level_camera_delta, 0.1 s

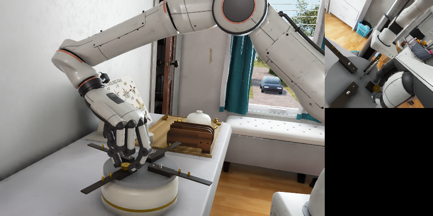R -77 304 683, 5 100 -5, 91 -7 -40, 26, tips 21 43 176, 34 90 178, 9 90 178, -15 57 93, -31 55 84. Base. Camera 432, 1 23 97, 100 -5 0

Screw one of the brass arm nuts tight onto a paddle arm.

R501500499501467498500t500500500i500500500m499500500r500500500l500500500 B500500500
